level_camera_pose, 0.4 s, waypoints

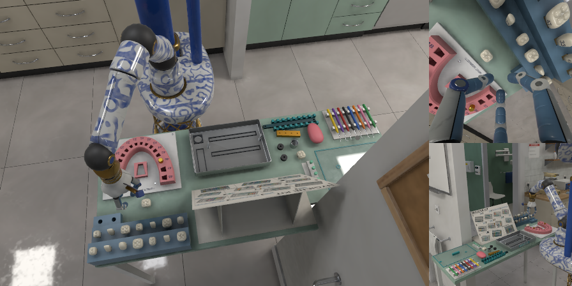R -290 913 317, 1 100 -8, -85 -3 -52, 29, tips 0 -22 146, 20 11 147, -19 11 146. Base. Camera 1030, 0 87 50, 100 0 0
R428728329501600492415497448029t500500500i500500500m500500500 B500500500

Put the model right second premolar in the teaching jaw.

R435727314501599488474489404030i499499500
